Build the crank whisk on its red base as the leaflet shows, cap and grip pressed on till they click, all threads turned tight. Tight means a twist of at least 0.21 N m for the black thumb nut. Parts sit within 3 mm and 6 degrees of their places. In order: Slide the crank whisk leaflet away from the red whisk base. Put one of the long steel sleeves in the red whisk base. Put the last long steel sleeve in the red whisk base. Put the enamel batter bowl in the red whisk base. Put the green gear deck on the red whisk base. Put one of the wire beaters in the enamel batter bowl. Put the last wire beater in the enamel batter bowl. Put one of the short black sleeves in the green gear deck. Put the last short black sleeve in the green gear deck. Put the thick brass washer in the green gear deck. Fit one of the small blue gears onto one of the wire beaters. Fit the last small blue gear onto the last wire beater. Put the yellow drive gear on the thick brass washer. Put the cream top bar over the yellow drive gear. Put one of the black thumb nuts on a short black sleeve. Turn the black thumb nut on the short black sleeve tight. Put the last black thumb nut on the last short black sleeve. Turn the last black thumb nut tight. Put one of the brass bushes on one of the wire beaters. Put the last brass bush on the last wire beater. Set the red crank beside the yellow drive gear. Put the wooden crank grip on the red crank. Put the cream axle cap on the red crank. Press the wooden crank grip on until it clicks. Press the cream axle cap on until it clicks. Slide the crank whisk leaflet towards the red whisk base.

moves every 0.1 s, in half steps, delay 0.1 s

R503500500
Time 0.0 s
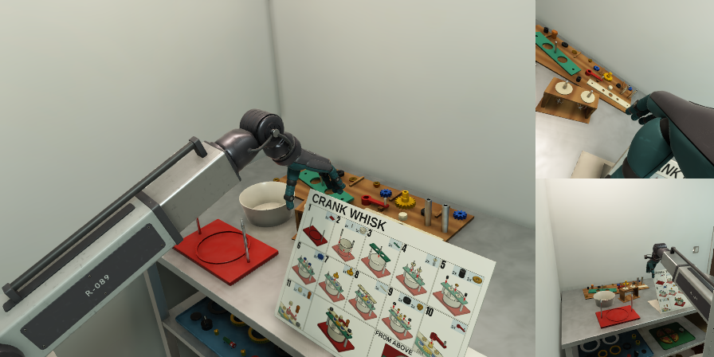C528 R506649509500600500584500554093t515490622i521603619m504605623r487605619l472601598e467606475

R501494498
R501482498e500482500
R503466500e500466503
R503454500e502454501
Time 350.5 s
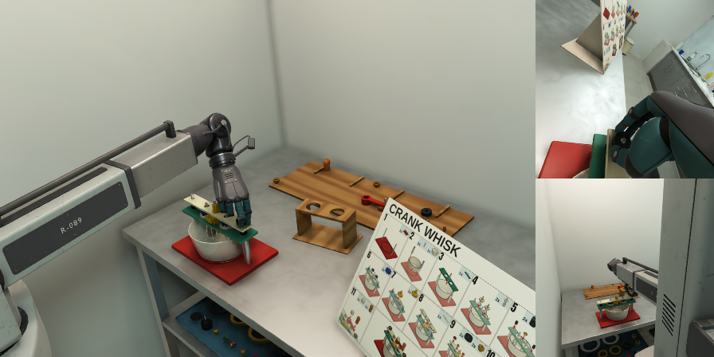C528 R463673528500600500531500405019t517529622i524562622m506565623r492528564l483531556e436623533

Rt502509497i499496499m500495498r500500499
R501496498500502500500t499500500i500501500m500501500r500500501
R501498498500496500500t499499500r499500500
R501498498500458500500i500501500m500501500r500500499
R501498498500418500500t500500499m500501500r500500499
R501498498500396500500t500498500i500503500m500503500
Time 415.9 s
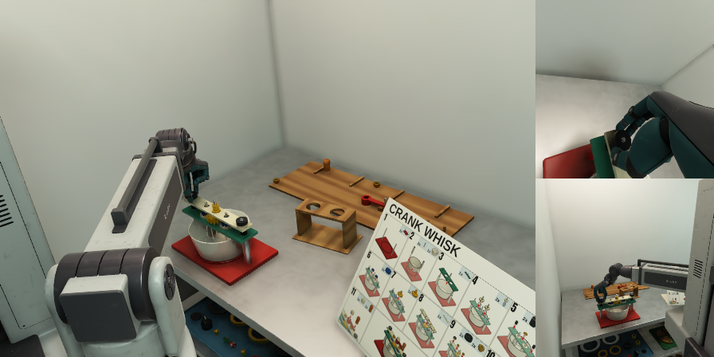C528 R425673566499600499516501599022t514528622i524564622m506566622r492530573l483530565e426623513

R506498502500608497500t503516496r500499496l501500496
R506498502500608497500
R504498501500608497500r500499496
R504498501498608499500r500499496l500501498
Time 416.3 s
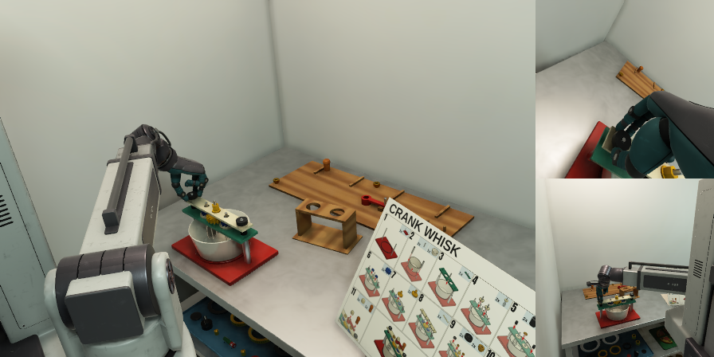C528 R426673566499600500581501558022t514528622i524564622m505565623r492529569l483530560e410623522

R504498501498606499500
R506498499498606499500
R506498499498600499500t504515495m500492497r500500497l500500499
R504496501498564499500
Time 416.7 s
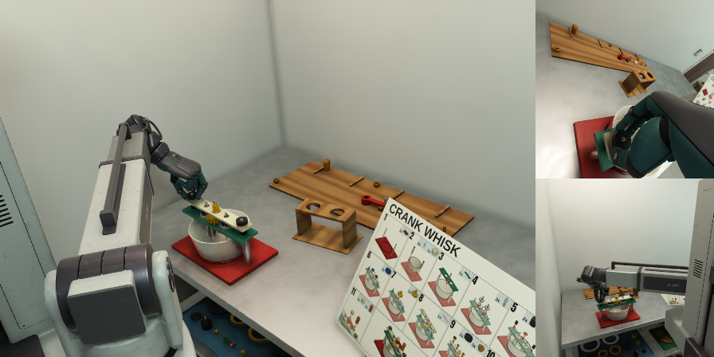C528 R426673566500600501599501484021t514529622i524564622m505566623r492528566l483531558e403622541

hold
hold
hold
R503498500499502502500t502508498i499497500m500496499
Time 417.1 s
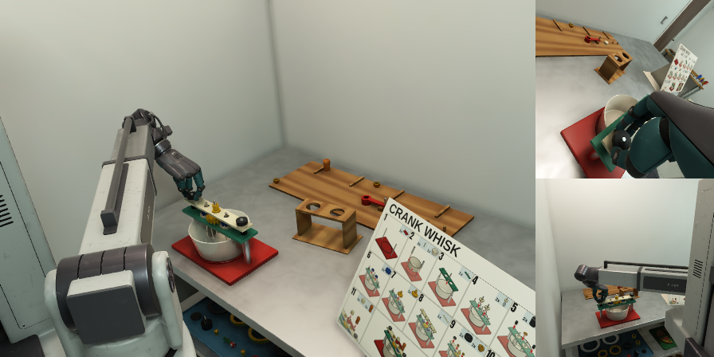C528 R426673566501600501590500457021t514529622i524564622m505566623r492528564l483531557e404623549

R503498500499496502500t499500500i500499500m500501500r500500501
R504498501500458500500t500499500i500501500r500500501
R503498500500418500500r499500500
R501498498500396500500t500499500i500502500m500500499r500500499
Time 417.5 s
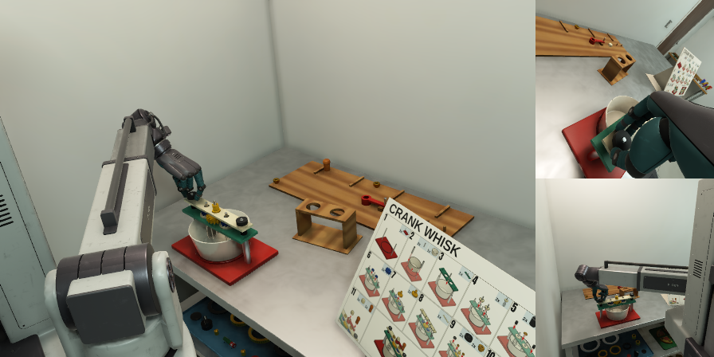C528 R426673566500600500595500468024t514527622i524564623m505568623r492528565l483530557e404622546

R501498498500392500500i500502500m500501500
R503500497502392501500t499498500i500502500m500502500
R503500497502392501500t499498499i500501500m500502500
R501500498503392500500t500499499
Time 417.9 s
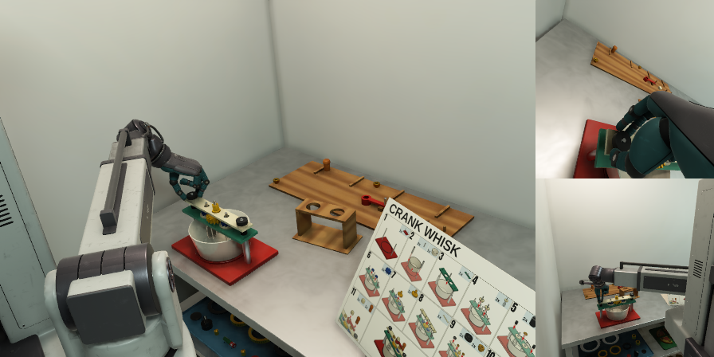C528 R426673566499600499590501543027t515526622i524567623m505568623r492528565l483530557e408622526

R501500498503390500500t500499500r500500503l500500503
R503500497502390501500i500501500m501500500r499501506l500499505
R504498498502392501500l500501508
R504498498502392501500t501501500i499502500l500501505
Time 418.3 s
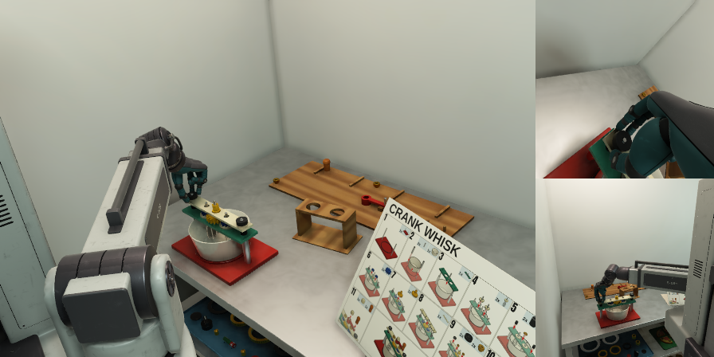C528 R425673566500600499531501595029t514524622i524567623m505570623r492528567l483530559e422623514

R504498498500392503500r500502505l500501504
R504498498500392503500r500502505l499502505
R503498500500392503500r500502505
R503498500500392503500r499501504l500501506
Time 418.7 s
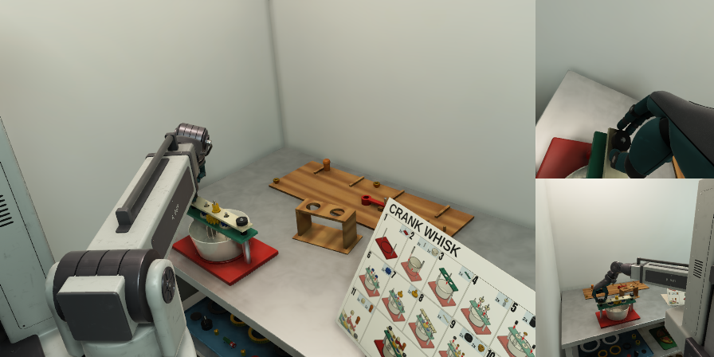C528 R425673566501600499455501589030t515525622i523569623m506570623r492530574l482531565e439622518

R504498498499398504500
R504498498499434504500r500500501
hold
R503500500499496502500
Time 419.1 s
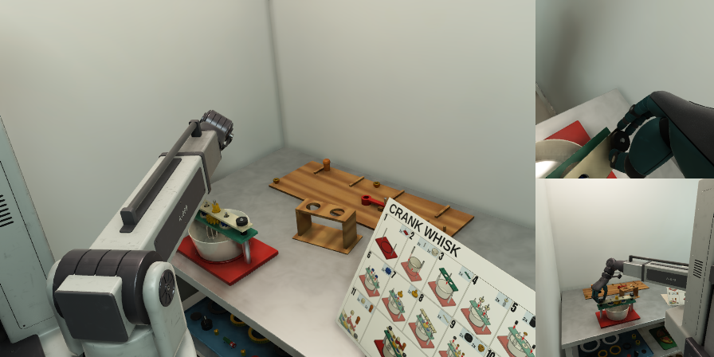C528 R425673566500600500409500542030t515525622i523569623m506570623r491531578l482532570e448622532

R503500500
Rt500502500m500499500
R503498500500502500500t500506500i500497500m500495500
R503498500500504500500
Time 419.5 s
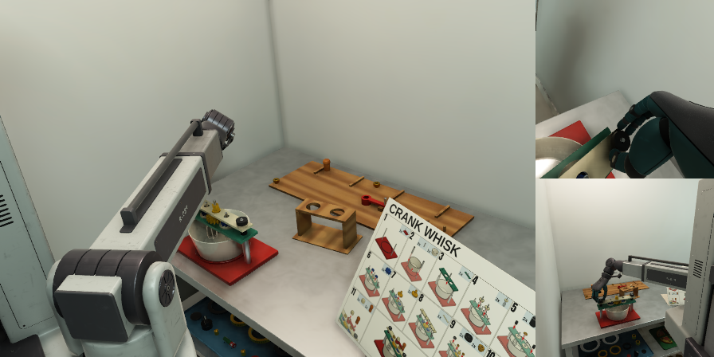C528 R425673566500600500409500541029t515525622i523569623m506570623r492531578l482532570e449623533

R503500500500506500500t499500500m500495500
R503500500499512502500t500499499i500497500m501500500
R501500498500546500500i500497500
R503500500500584500500i500497500
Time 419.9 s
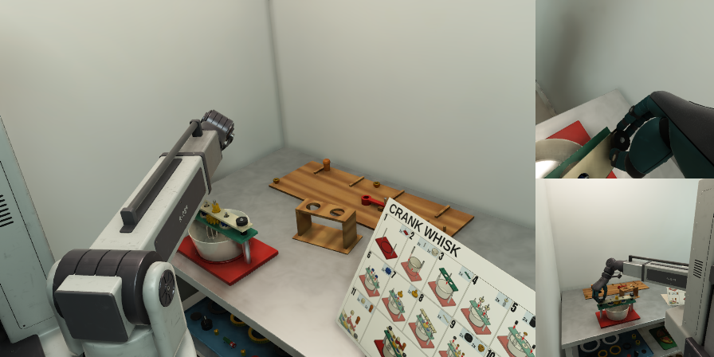C528 R425673566500600499411500546026t515525623i523566623m506566623r492531578l482532570e448622532

R501500498500602500500i500496500m499500500
R503500500501606498500t500502500i501500500m499499500
R504500501501606498500t501507499i500498500m499496499r500500498l500500499
R504500501503608500500t501513497i499496499m500493498r500499496l501499497
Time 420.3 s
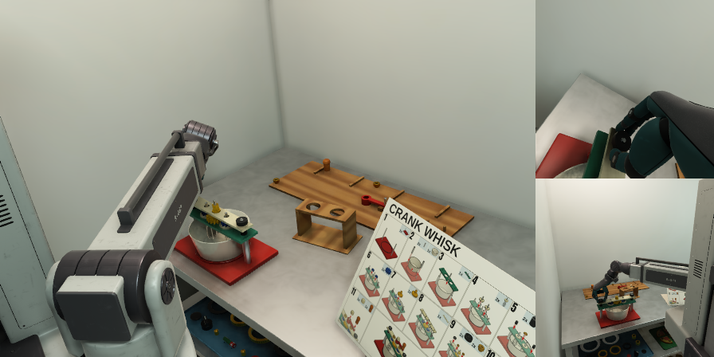C528 R425673566500600498459501591025t515525622i524564623m506567623r492531578l482532570e438623517

R504500501503608500500t502515495i498493498m500491497l502499496
R504498501501606498500i498492498r500499496l502500496
R504498501500606497500t502515496i499491498m499491497r500499496l502500496
R504498501500608497500r500499496l501499496
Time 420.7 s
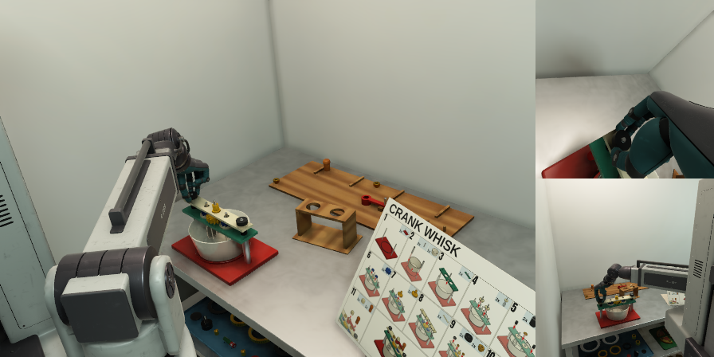C528 R425673566498600499535501594022t514527621i524564623m506565623r492530575l483531566e422623514

R504498501501608498500r500499496l501499496
R504498501500608497500r500499496l501499496
R506498499498608499500t503516495i498492498r500499496l501500497
R504498498498606499500r500499496l500500497
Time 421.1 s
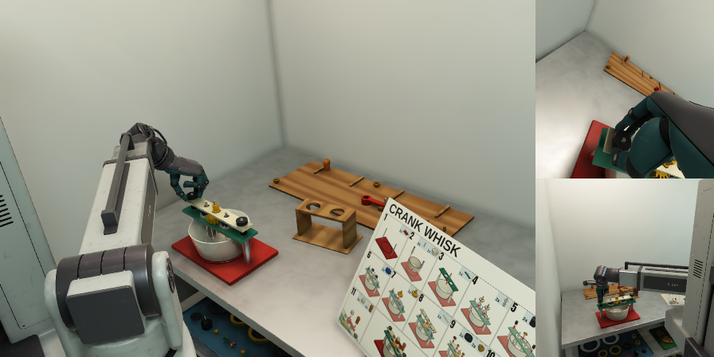C528 R426673566499600501591501541022t514527622i525563623m506565623r492529571l484530561e408623526

R504498498498606499500r500499496
R503496500498600499500
R503496500498564499500r500500496l500501499
R503496500497524500500
